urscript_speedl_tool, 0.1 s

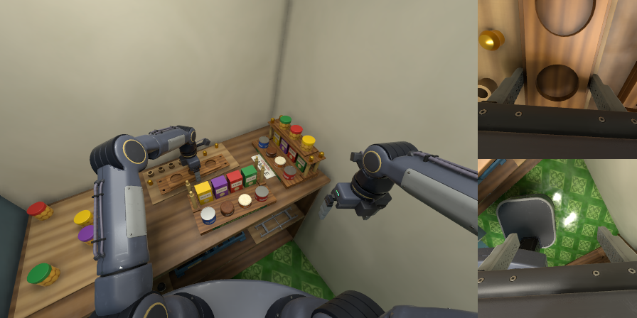R 292 494 253, 0 100 0, 100 0 -1, 110. L -210 696 575, 0 100 -1, 51 0 -86, 89. Base. Head 1 46. Camera 726, 0 73 69, 100 0 0

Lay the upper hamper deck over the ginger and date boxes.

speedl(in_tool([0.000, 0.000, 0.000, 0.00, 0.00, 0.00]), a=5) # right
rq_move(0) # right
speedl(in_tool([0.005, 0.000, -0.173, 0.04, 0.01, 0.08]), a=5) # left
rq_move(71) # left
set_base([0.000, 0.000, 0.00])
set_head([0.00, 0.00])
